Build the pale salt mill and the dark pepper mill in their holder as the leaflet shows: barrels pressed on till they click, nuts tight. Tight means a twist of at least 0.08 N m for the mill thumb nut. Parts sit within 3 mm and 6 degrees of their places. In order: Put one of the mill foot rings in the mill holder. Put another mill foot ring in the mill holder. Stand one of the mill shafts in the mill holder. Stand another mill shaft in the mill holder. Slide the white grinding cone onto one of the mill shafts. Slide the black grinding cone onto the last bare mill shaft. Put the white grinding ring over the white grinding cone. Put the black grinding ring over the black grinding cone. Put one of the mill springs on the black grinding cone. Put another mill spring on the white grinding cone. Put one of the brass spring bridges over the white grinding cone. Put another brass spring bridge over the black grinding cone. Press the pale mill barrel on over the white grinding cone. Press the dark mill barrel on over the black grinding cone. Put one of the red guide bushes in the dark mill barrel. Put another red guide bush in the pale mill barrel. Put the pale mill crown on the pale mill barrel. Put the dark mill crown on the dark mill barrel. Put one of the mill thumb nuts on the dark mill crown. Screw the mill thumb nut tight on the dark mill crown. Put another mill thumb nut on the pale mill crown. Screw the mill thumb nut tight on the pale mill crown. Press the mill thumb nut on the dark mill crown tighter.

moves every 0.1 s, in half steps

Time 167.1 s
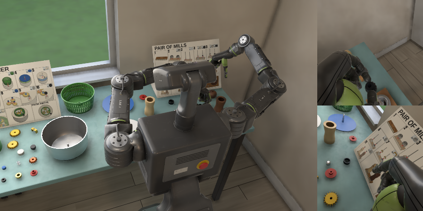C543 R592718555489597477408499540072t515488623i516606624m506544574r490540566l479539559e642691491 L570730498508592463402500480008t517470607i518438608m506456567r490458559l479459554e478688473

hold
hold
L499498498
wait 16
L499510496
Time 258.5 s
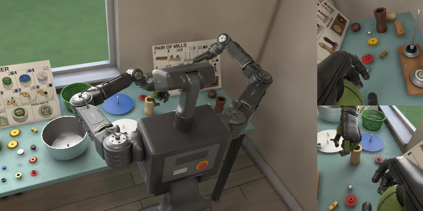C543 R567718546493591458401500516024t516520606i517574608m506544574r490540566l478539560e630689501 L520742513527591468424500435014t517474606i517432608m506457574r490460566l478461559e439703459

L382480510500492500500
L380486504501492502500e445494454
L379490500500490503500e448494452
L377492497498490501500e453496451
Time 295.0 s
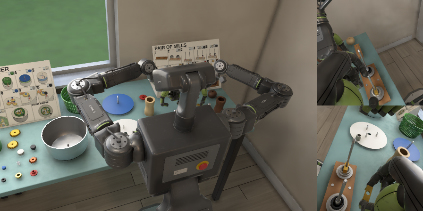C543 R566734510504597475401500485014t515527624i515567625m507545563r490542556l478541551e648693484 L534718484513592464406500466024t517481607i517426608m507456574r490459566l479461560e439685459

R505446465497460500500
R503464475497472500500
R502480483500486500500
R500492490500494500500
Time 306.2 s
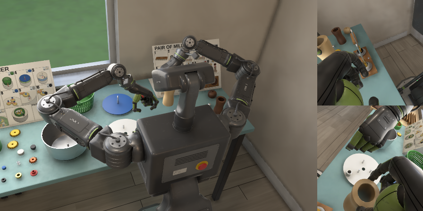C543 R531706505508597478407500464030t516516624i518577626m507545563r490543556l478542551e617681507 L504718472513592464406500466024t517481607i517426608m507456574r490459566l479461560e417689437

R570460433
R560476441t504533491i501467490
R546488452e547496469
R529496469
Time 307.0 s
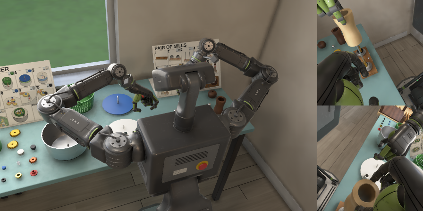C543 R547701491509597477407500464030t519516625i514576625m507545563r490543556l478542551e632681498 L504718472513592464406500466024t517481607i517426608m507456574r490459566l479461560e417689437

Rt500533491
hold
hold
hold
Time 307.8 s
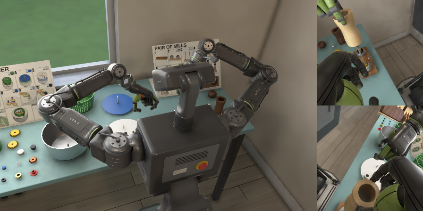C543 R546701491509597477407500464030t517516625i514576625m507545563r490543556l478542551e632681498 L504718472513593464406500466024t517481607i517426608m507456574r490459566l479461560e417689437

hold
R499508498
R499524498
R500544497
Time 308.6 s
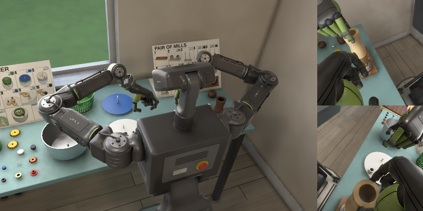C543 R546719491509597477407500464030t515516624i514577625m507545563r490543556l478542551e635688497 L504718472513593464406500466024t517481607i517426608m507456574r490459566l479461560e417689437

R499568498e508518494
R500550497
R500530497
R500514497
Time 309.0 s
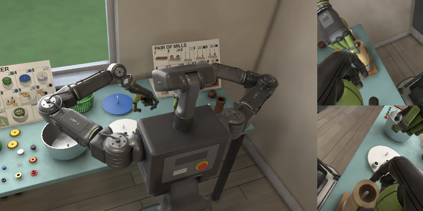C543 R546731491509597477407500464030t515516624i514577625m507545563r490543556l478542551e636691496 L504718472513593464406500466024t517481607i517426608m507456574r490459566l479461560e417689437

hold
hold
hold
Rt500532491
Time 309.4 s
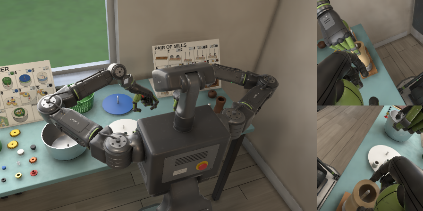C543 R546732491509597477407500464030t515516624i514577625m507545563r490543556l478542551e636692496 L504718472513593464406500466024t517481607i517426608m507456574r490459566l479461560e417689437

R501500494
R501502494
R502506496
R500508497
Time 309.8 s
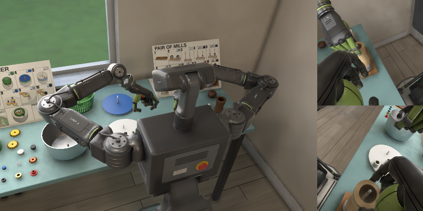C543 R547733490509597477407500464030t513516624i514576625m507545563r490543556l478542551e636692496 L504718472513593464406500466024t517481607i517426608m507456574r490459566l479461560e417689437

R500510497
R499510498
R499508498
R499508498
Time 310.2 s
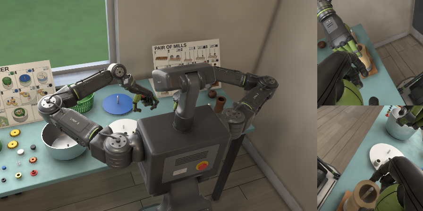C543 R547735491509597477407500464030t512516624i514576625m507545563r490543556l478542551e636693496 L504718472513593464406500466024t517481607i517426608m507456574r490459566l479461560e417689437

R500508497t504533491
R500508497
R500510497
R500510497
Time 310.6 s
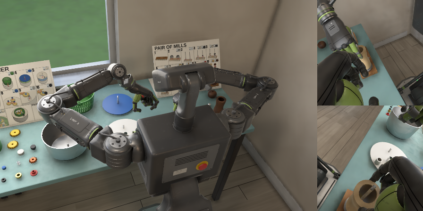C543 R547738491509597477407500464030t513516624i514576625m507545563r490543556l478542551e637694496 L504718472513593464406500466024t517481607i517426608m507456574r490459566l479461560e417689437

R499508496
R497508497
R499508498
R500506500
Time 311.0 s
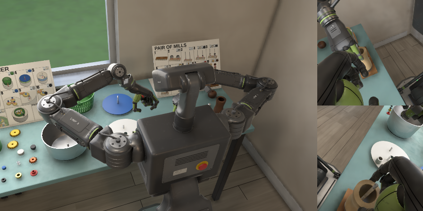C543 R547740490509597477407500464030t513516624i514576625m507545563r490543556l478542551e636695496 L504718472513593464406500466024t517481607i517426608m507456574r490459566l479461560e417689437

R500496497
hold
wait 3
R499498498
Rt505539487i507461486
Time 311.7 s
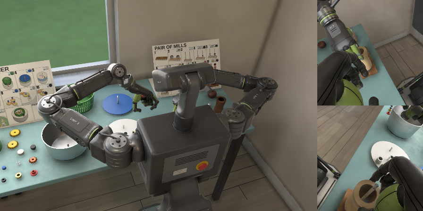C543 R547739490509597477407500464030t513516624i514576625m507545563r490543556l478542551e637695496 L504718472513593464406500466024t517481607i517426608m507456574r490459566l479461560e417689437

R499504498t505542486i507458484
R499510498t505543485
R502514499
R503514497i507457483
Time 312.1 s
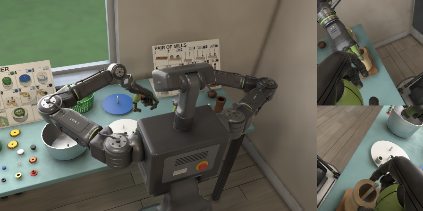C543 R546740491509597477407500464029t515517624i515577625m507545563r490543556l478542551e636695496 L504718472513593464406500466024t517481607i517426608m507456574r490459566l479461560e417689437

hold
R502512496
R502512496
R502510496
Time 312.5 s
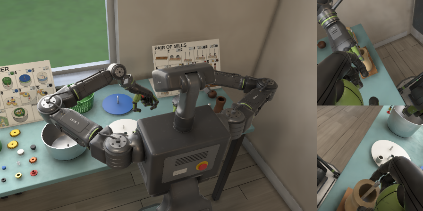C543 R547741491509597477407500464029t515517624i514577625m507545563r490543556l478542551e637696496 L504718472513593464406500466024t517481607i517426608m507456574r490459566l479461560e417689437

R503510497
R502512496
R502514496
hold
hold
R502514496
R503516497
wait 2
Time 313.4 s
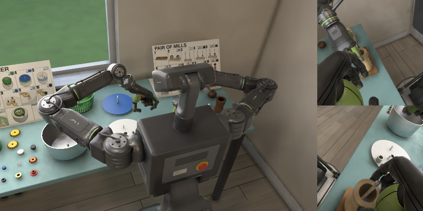C543 R547742491508597478407500464029t515517624i514577625m507545563r490543556l478542551e637696496 L504718472513593464406500466024t517481607i517426608m507456574r490459566l479461560e417689437

R502498499
R502500499t503533491i505467490
Rt501512498i501488498
Rt500499500i500501500
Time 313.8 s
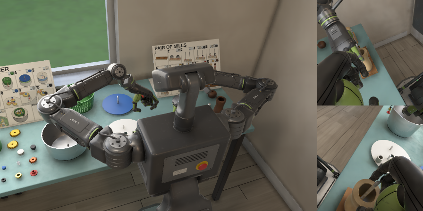C543 R547742491508597477407500464030t516516624i515577625m507545563r490543556l478542551e637696496 L504718472513592464406500466024t517481607i517426608m507456574r490459566l479461560e417689437

Rt500497500i499503500
Rt500495500i500504500
Rt500491500i500508500m500499505r500499502l501498502
R500498497t499494500i500508500m500498507r500498506l500499502
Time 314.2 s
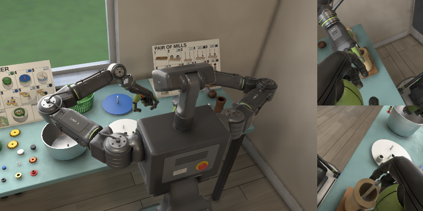C543 R547742491509597477407500464040t515509624i515584625m507544565r490542557l478541552e637696496 L504718472513593464406500466024t517481607i517426608m507456574r490459566l479461560e417689437

Rt499497500i500503500m500498508r500499504l501498505
Rt500501500i500499500m500500506r500499503l500499503
Rm500501504r500500502l501498504
Rm500501503
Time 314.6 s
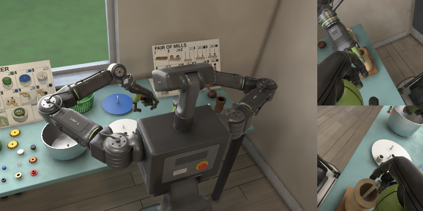C543 R547742491509597477407500464041t515509624i515585625m507543573r490541562l479539557e637696496 L504718472513593464406500466024t517481607i517426608m507456574r490459566l479461560e417689437

Rt500501500r500500502l501499503
Rr500500502
Rr500500502
R498492501r500500502l500501501
R497484505
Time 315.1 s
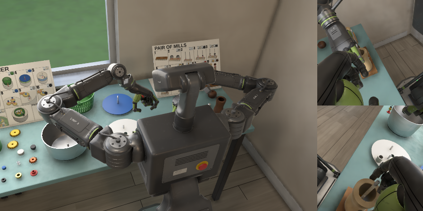C543 R547742491509597477407500464040t515509624i515585625m507544574r490541565l479538559e637696496 L504718472513593464406500466024t517481607i517426608m507456574r490459566l479461560e417689437

R494476518
R492472532500502500500r500499501
R494472553500506500500
R501476574500508500500t500497500i500503500
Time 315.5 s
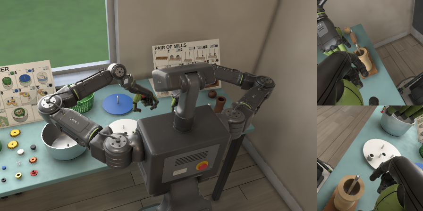C543 R545736501508597477406500467040t515509624i515585625m507544574r490540566l479539559e634694498 L504718472513593464406500466024t517481607i517426608m507456574r490459566l479461560e417689437

R519484590500512500500
R538490598500514500500t500497500
R560494593502514499500e512490493
R581498584502514499500
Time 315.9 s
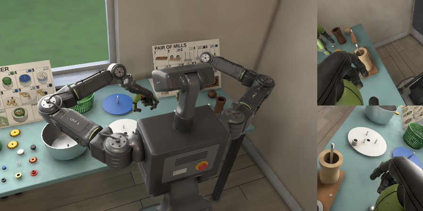C543 R555734522506597476403500476044t515506624i515588625m507544574r490540566l479539559e634694498 L504718472513593464406500466024t517481607i517426608m507456574r490459566l479461560e417689437

R595496573503514500500
R602498562500514500500
R608498551502514499500
R612498540502514499500e530494470
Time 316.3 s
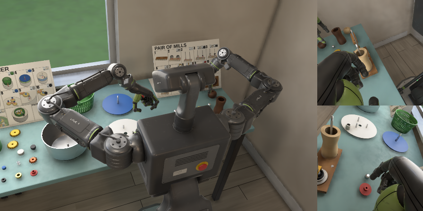C543 R578734535502597476401499487045t515506624i515588625m507544574r490540566l479539559e640694493 L504718472513593464406500466024t517481607i517426608m507456574r490459566l479461560e417689437

R615498528502514499500e530494468
R612500515502512499500e529496469
R595504506499510498500e524498473
R575504501499508498500
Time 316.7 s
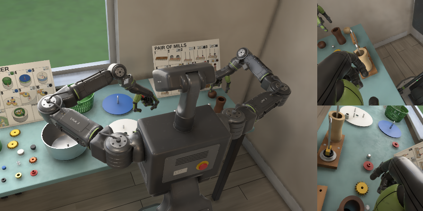C543 R600735539500597476400499496045t515506624i515588625m507544574r490540566l479539559e647693486 L504718472513593464406500466024t517481607i517426608m507456574r490459566l479461560e417689437

R547506498502506499500
R523504497
R509502498
hold
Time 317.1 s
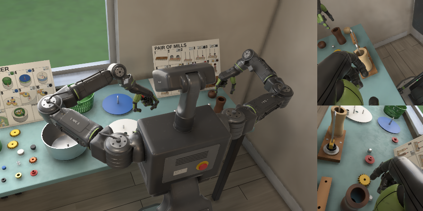C543 R605736539500597476400499498045t515506624i515588625m507544574r490540566l479539559e649693483 L504718472513593464406500466024t517481607i517426608m507456574r490459566l479461560e417689437

hold
R497496497
R497498497
R495512491
R491528486
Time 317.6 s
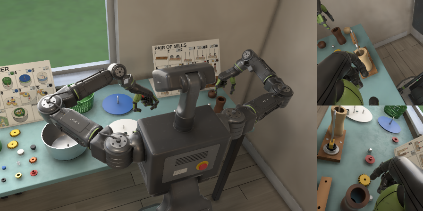C543 R605737539500597476400499498045t515506624i515588625m507544574r490540566l479539559e649693483 L504718472513593464406500466024t517481607i517426608m507456574r490459566l479461560e417689437

R489540486499500498500
R491542489t500501500i500498500
R497534493t501509500i501490500m500500499r500500499l500500499
R499520496t500501500i500498500m499500500r500501500l500500501
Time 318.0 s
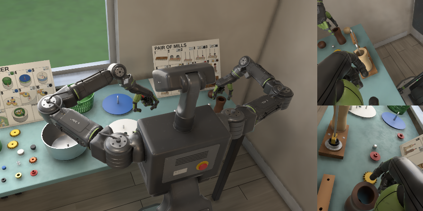C543 R604746537501597476400500498042t515508624i515585625m507544574r490540566l479539559e649695482 L504718472513593464406500466024t517481607i517426608m507456574r490459566l479461560e417689437

R499508498t501513500i501488500m500500499r500501499l500500499
Rt500498500i500503500m500500501r500500501l500500501
hold
Rt500502500i500495500
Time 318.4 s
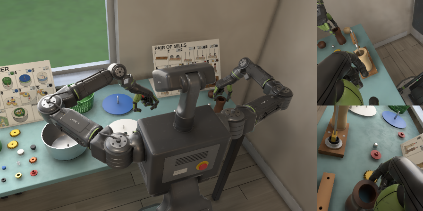C543 R604748537501597476400500498037t515511625i515582625m506544574r490540566l479539560e649695482 L504718472513593464406500466024t517481607i517426608m507456574r490459566l479461560e417689437

Rt500517498i501480497m500500498r500500498l500500498
Rt502530494i503469493m500500497r500500497l501500497
Rt500504500i500496500m499500500r499500500l501500500
Rt501516498i502486498m500500499r500500499l500500499
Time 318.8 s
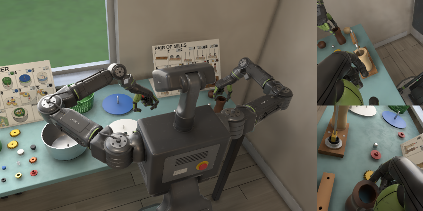C543 R603748537501597476400500498030t515514624i515576625m506544572r490540564l479539558e649695482 L504718472513593464406500466024t517481607i517426608m507456574r490459566l479461560e417689437

Rt502528494i503474494m500500497r500500497l500501498
Rt502532492i504469491r500500497l501500497
Rt503533491i504468490m500500497r500500497l501501498
Rt502533491i504467490m500500497r500500497l501501498
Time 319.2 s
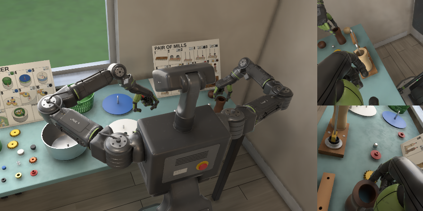C543 R603748537501597476400500498029t515516624i516576625m506544569r490540562l479540556e649695482 L504718472513593464406500466024t517481607i517426608m507456574r490459566l479461560e417689437

Rm500500497l500500498
Rm500500497r500500497l500500498
hold
Rt503532491m500500497r500501498l500501498
